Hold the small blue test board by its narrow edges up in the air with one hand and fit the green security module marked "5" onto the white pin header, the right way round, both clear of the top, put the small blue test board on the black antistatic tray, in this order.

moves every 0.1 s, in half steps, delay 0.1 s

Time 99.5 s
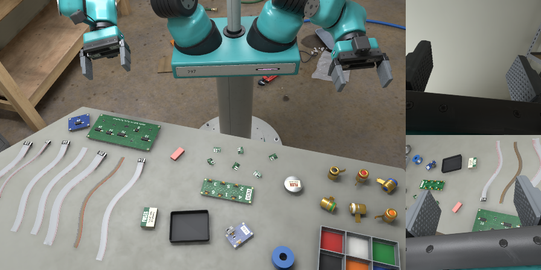C552 R426638411512536407401514492094 L582641390506525403600500506094

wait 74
R511506489502496499478 L490508497504508494460
R521514477504490499500 L479516495510516486460
R533520462506486498500 L467526493516526479460
R542524452506482498500 L459530494520534473462
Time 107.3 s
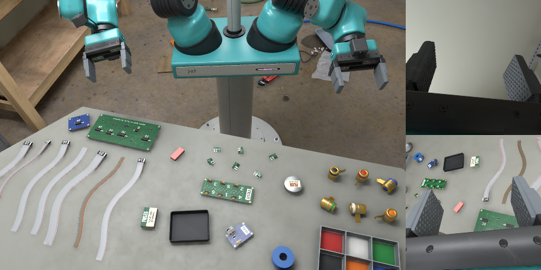C552 R429640408517537409402515488079 L579643389500529404600493498077

R552530440507478497500 L454534492522540466500
R559530435508478499500 L453534494519544465500
R564530431509478501500 L451534495519548465500
R564530431509478501500 L452532497519548465500
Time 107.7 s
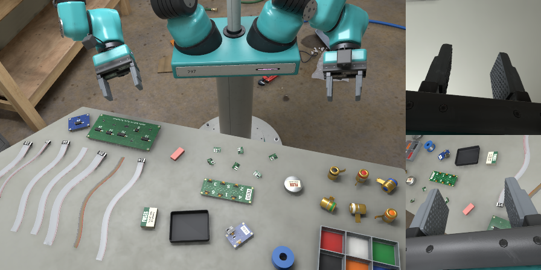C552 R441646395531542415405517473072 L569651387481546413590472466044

R564530431507478502500 L454530496516548464500
R562528432505480502500 L456528497515548467500
R564528431506484504500 L457528499513550467500
R563528434505486507500 L460526500511550468500
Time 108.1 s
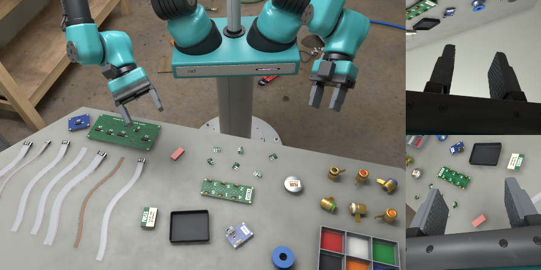C552 R455653379544547423410517459072 L559657386466563430562458433044

R564528431505486507500 L460526500511552468500
R562526432504488505500 L460526500511552468500
R564526431503490507500 L462528501510552469500
R564528431501490508500 L462528501510552469500
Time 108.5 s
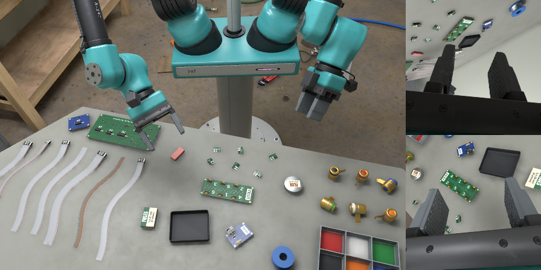C552 R467658366549551429414515452072 L551662386460575448525454415044

R565530433499492509500 L465526503510552471500
R561530434499494509500 L467528502511554472500
R563532434498494507500 L468530501511554472500
R563534434498496507500 L468530501511554472500
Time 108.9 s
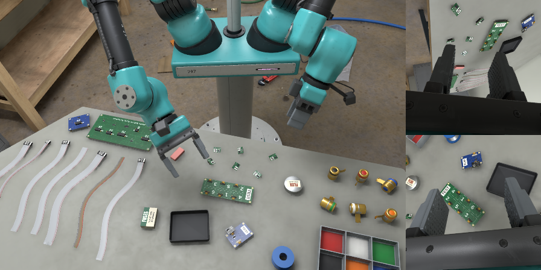C552 R481665352550555433416510446072 L544669387462587470480460411044

R562536436496498508500 L473530502511552472500
R560540437496498508500 L472534500511552472500
R557548440496498506500 L474538499512552474500
R554554445496498506500 L474544499514554474500
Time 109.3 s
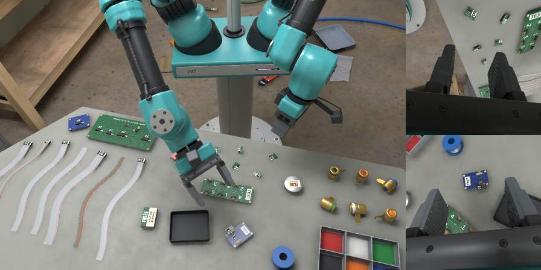C552 R494673338549557434418505443072 L537675387474596491439476425044

R541558457498500505500 L477556500512550474500
R529554470500500504500 L480564499511542479500
R516546481 L487560499508528486500
R507538491 L494552500504514492500
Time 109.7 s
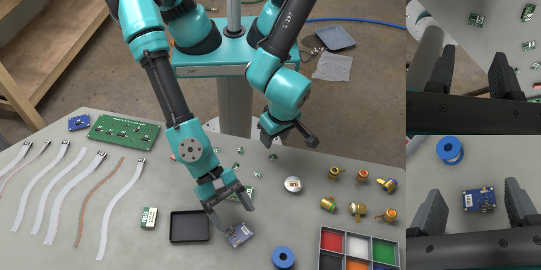C552 R505687328547558433418500442072 L532689387493599508411498454044

R501520497 L498530501501506497500
R500506500
hold
hold
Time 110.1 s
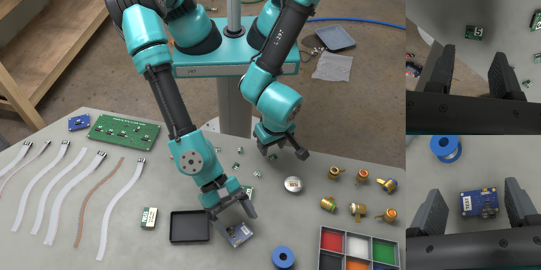C552 R505691327547557433418500443072 L531694387496599509409500458044

hold
hold
hold
hold
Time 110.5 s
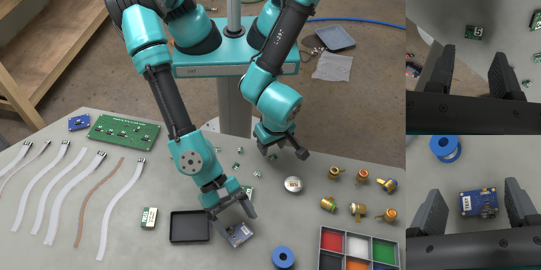C552 R505691327547557433418500443072 L531694387495599509409500458044

hold
hold
hold
hold
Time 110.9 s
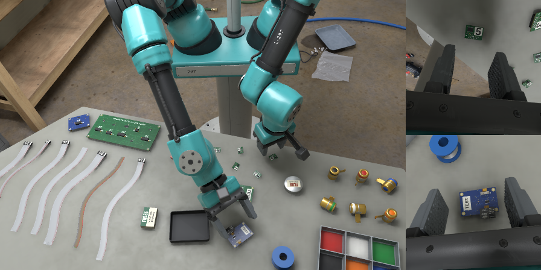C552 R505691327547557433418500443072 L531694387495599509409500458044

hold
hold
hold
hold
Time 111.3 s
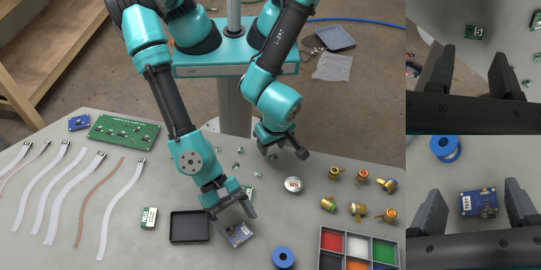C552 R505691327547557433418500443072 L531694387495599509409500458044

hold
hold
hold
hold
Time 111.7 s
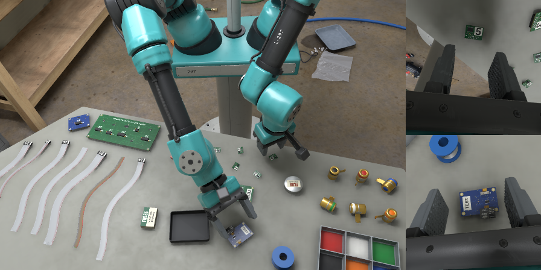C552 R505691327547557433418500443072 L531694387495599509409500458044

hold
hold
hold
hold
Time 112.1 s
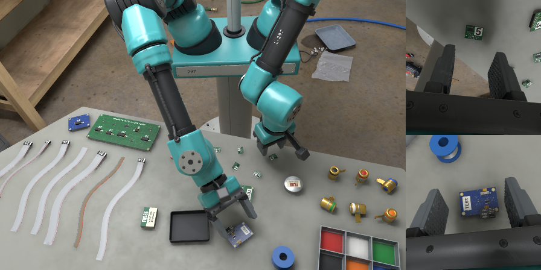C552 R505691327547557433418500443072 L531694387495599509409500458044

hold
hold
hold
R495518504500498500500 L501516504500498500488
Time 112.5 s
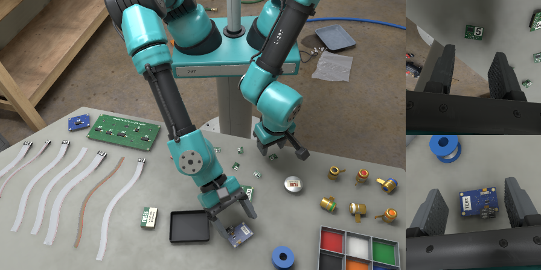C552 R505691327547557433418500443072 L531694387495599509409500458044

R490536508 L504530505500496500500
R491538505 L503532503
R499528503 L500522500
R500520500 L500516500
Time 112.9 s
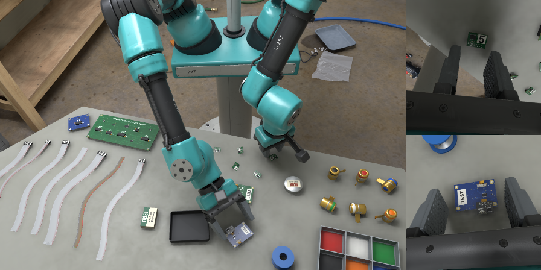C552 R504697328548557433419500442072 L532699387495599509410500456032

R500512500 L500510500
L500504500
L500502500
R500500500
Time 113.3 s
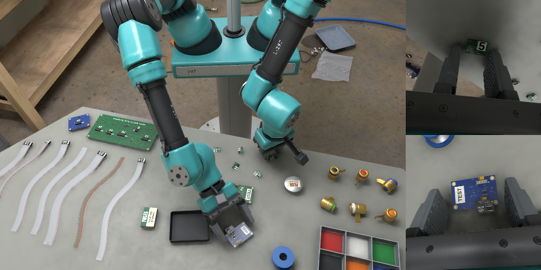C552 R504699328548557433419500442072 L532701387495599509410500456032

R500500500500500500460 L500500500500500500468
R500500500500500500460
R500500500500500500460
R500500500500500500460
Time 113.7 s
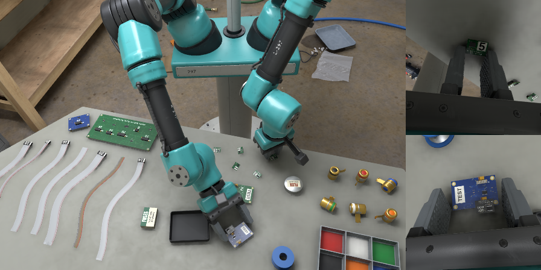C552 R504699328548557433419500442060 L532701387495599509410500456021

R500500500500500500490
R500500500500500500490
R500500500500500500490
hold
